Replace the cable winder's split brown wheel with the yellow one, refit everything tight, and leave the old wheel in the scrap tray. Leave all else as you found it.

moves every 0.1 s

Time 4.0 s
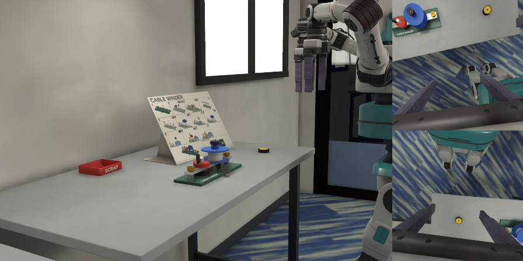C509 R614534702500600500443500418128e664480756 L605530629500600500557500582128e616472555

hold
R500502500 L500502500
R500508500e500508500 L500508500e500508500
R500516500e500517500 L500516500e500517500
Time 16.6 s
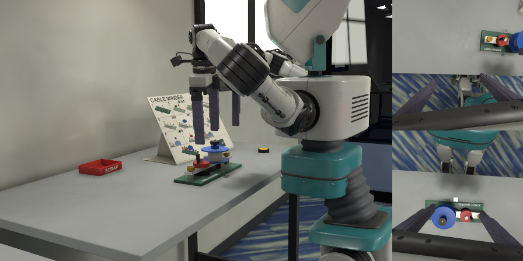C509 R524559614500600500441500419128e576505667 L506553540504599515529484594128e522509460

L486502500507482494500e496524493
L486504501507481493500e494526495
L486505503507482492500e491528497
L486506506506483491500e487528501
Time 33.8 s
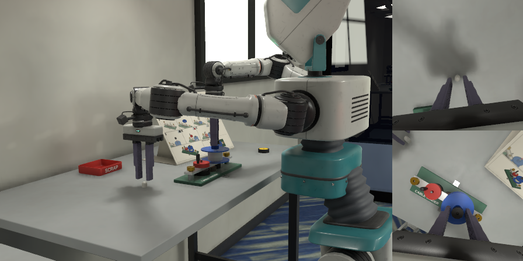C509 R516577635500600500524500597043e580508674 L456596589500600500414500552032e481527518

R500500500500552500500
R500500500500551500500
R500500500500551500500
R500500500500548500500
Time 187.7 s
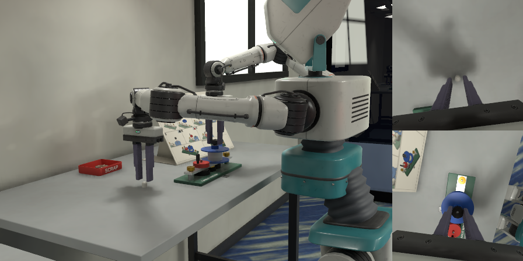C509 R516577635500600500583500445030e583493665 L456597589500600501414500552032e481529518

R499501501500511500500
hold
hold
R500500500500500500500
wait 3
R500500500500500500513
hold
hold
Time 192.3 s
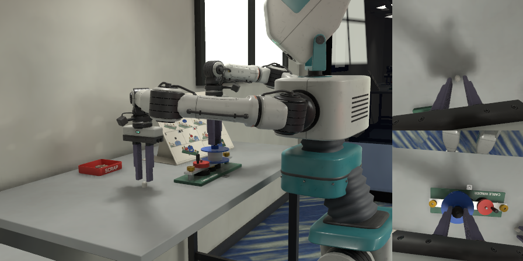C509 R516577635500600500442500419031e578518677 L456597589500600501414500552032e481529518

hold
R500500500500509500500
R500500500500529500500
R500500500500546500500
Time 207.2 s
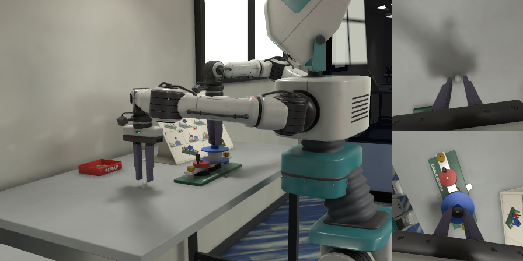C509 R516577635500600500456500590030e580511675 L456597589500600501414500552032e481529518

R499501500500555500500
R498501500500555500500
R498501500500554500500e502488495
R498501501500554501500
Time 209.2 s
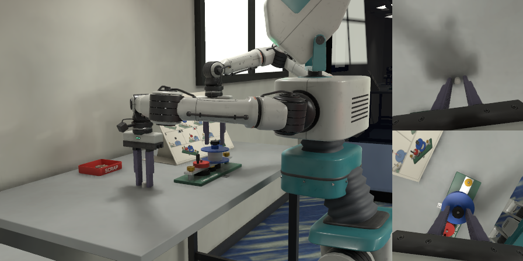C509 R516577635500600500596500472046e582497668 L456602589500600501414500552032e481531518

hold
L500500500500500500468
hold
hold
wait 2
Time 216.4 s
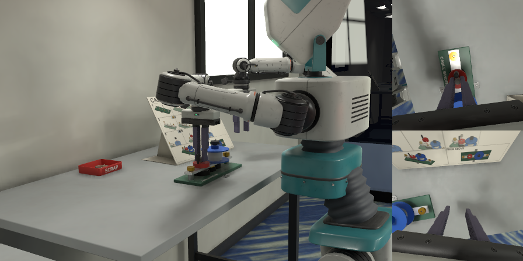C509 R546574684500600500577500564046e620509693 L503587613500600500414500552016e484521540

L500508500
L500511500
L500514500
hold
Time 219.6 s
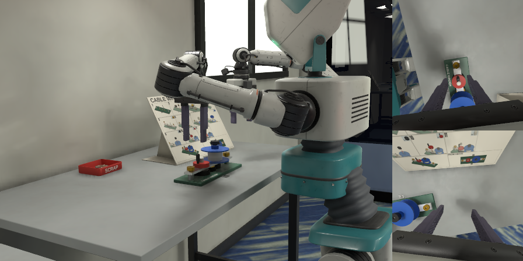C509 R546564684500600500577500564081e620505691 L496567603500600500414499552066e484514530

L474487456
L473493455e502503457
L473497455
L474500456
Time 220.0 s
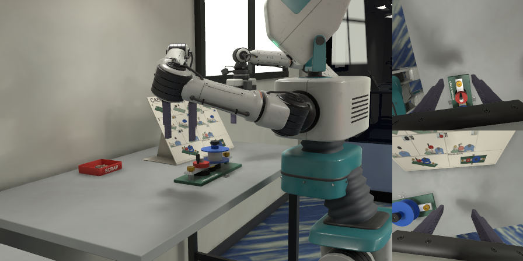C509 R546564684500600500577500564081e620506691 L485563583500600501414499552080e485516510

L476501459
L481502469
L488501480499500500500
L494501490
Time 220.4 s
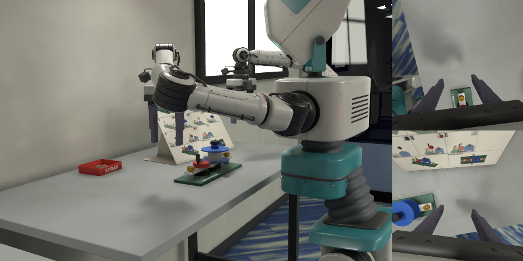C509 R545564684500600500577500564081e620506691 L477564570500600501414499552080e487520498

hold
hold
hold
hold
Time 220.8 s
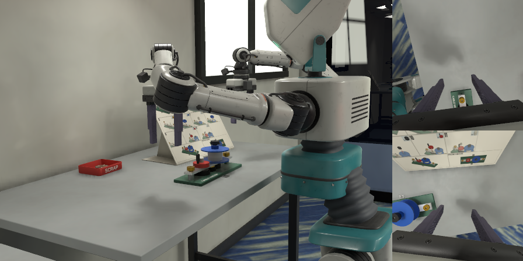C509 R546564684500600500577500564081e620506691 L476564568500600500414500552080e487520497

hold
hold
hold
hold
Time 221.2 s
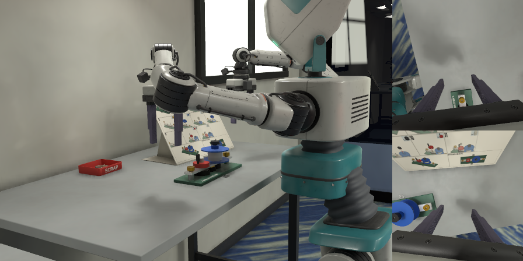C509 R546564684500600500577500564081e620506691 L476564568500600500414500552080e487520498

hold
hold
hold
hold
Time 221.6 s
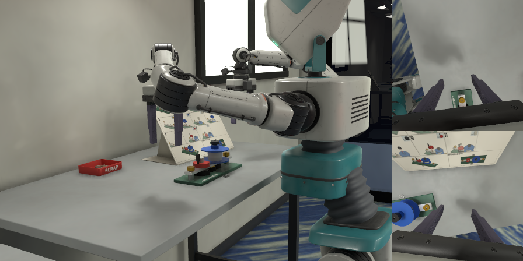C509 R546564684500600500577500564081e620506691 L476564568500600500414500552080e487520498

done
